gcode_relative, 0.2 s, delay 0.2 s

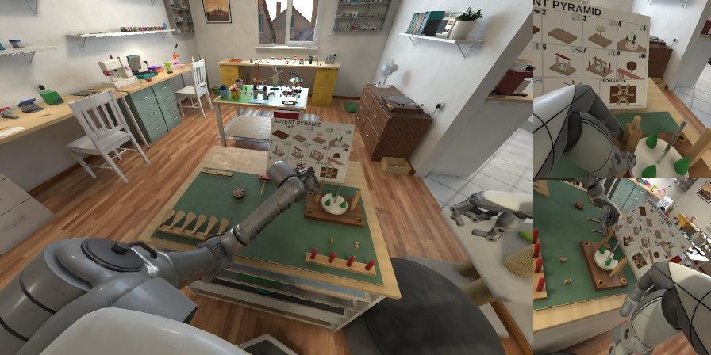R 603 -303 240, 0 0 -100, 52 85 0, 6, tips 17 35 123, 18 67 124, 7 47 80, -11 44 71. L 693 91 125, 19 -66 -73, -95 -32 4, 4, tips 16 -35 134, 17 -63 135, 7 -48 69, -11 -46 61. Base. Camera 130 38 648, 66 35 -66, 47 -88 0

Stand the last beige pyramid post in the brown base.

T1 G91 G1 X0.0 Y0.0 Z0.0 A0.0 B0.0 C0.0 S6.0
T2 G91 G1 X0.1 Y0.4 Z-0.5 A-0.1 B-0.3 C0.0 S0.0
